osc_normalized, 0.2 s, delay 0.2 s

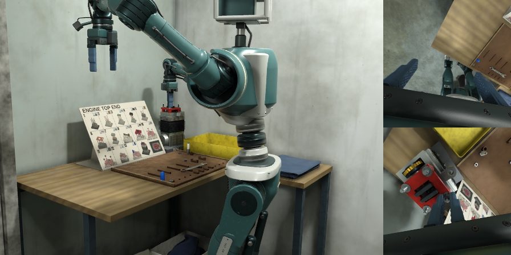R 525 -558 1067, 0 -1 -100, -66 75 0, 12. L 430 230 1283, 0 0 -100, 0 -100 0, 110. Base. Camera -300 1401 1330, 33 -93 -18, -94 -34 2

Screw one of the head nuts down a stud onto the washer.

[0.000, -0.001, 0.000, 0.012, -0.001, -0.291, 1.00, 0.000, 0.000, 0.000, 0.000, 0.000, 0.000, -1.00, 0.000, 0.000, 0.000]
